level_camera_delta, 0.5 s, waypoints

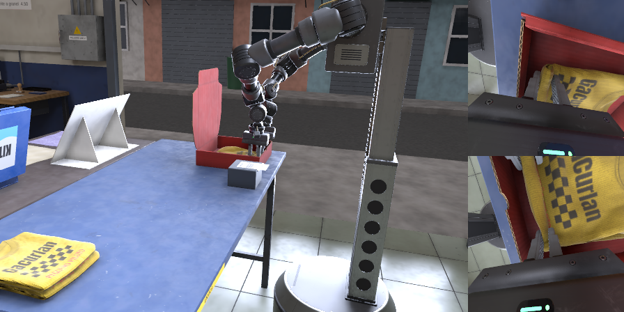R 141 494 1761, -13 94 -32, -96 -4 28, 11. L 106 497 1631, -4 100 0, -96 -4 27, 24. Base. Camera 1331, 1 28 96, 100 -4 0

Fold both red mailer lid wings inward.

R505480500500500499513 L500480500500500499500 B500500499
